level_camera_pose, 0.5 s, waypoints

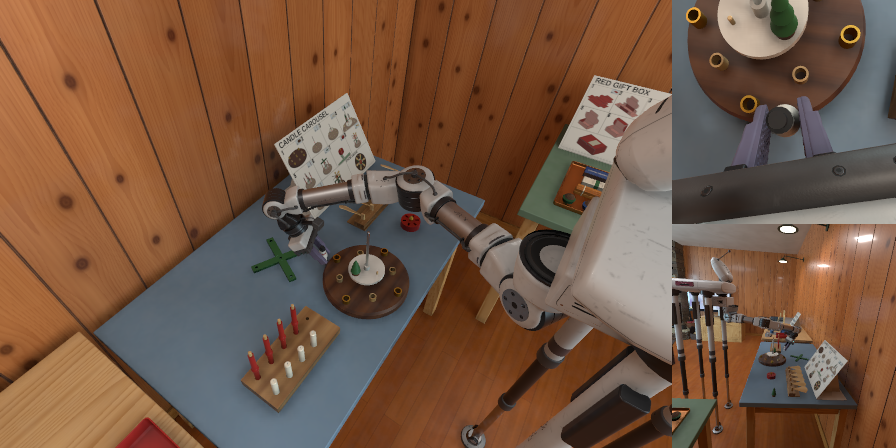R -31 886 728, 55 83 -11, -21 1 -98, 27. Base. Camera 990, 0 72 70, 100 0 0
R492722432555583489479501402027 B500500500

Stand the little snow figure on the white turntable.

R517719436532583454417500444013
